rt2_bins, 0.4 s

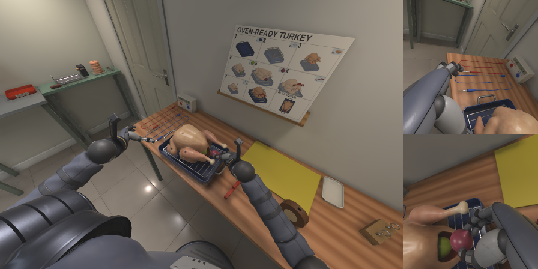R 528 91 976, 22 83 -51, 76 -48 -44, 29, tips 16 23 124, 24 69 126, 7 66 125, -10 43 56, -22 42 51. L 439 423 1092, 74 -35 -57, -33 -93 14, 96, tips 16 37 106, 21 -130 107, 4 -130 108, -12 -131 104, -30 -123 86. Base. Camera 126 28 1533, 65 25 -72, 35 -94 0

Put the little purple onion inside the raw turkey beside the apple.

0 134 149 111 128 128 129 218 128 128 128 128 128 128 128 128 128 128 128 128 128 128 129 128 128 128 128 128 128 0 128 128 128 128 128 128 128 128 128 128 128 128 128 128 128 128 128 128
